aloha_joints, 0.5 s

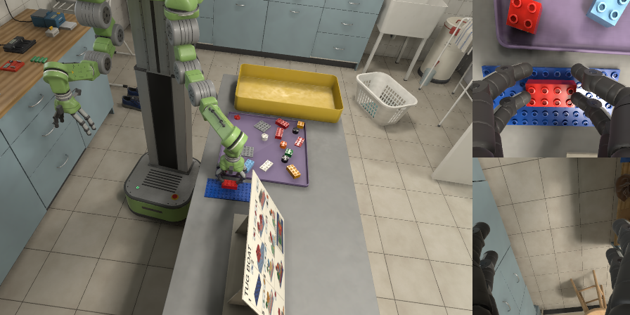R joints -5 -37 93 61 107 163 22, 427 -166 107, 0 0 -100, 0 100 0, 126, tips 18 -74 147, 18 74 147, -18 74 147, -18 -74 147. L joints 39 17 60 21 46 -137 -70, 449 525 46, -17 -3 -98, -15 99 0, 40, tips 18 28 147, 18 -28 146, -18 -32 147, -18 32 147. Torso joints 739. Base. Camera 1300 673 1044, -69 -11 -71, -24 97 8
[0.682, 0.301, 1.055, 0.364, 0.808, -2.386, -1.218, 0.32, 0.018, 0.028, 0.147, 0.018, -0.028, 0.146, -0.018, -0.032, 0.147, -0.018, 0.032, 0.147, -0.088, -0.638, 1.631, 1.063, 1.864, 2.842, 0.381, 1.00, 0.018, -0.074, 0.147, 0.018, 0.074, 0.147, -0.018, 0.074, 0.147, -0.018, -0.074, 0.147, 0.739, 0.000, 0.000, 0.000]

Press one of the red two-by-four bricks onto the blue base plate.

[0.680, 0.314, 0.980, 0.389, 0.763, -2.319, -1.260, 0.32, 0.018, 0.028, 0.146, 0.018, -0.028, 0.146, -0.018, -0.004, 0.138, -0.018, 0.002, 0.138, -0.092, -0.623, 1.627, 1.048, 1.862, 2.843, 0.384, 1.00, 0.018, -0.074, 0.147, 0.018, 0.074, 0.147, -0.018, 0.074, 0.147, -0.018, -0.074, 0.147, 0.739, 0.000, 0.000, 0.000]
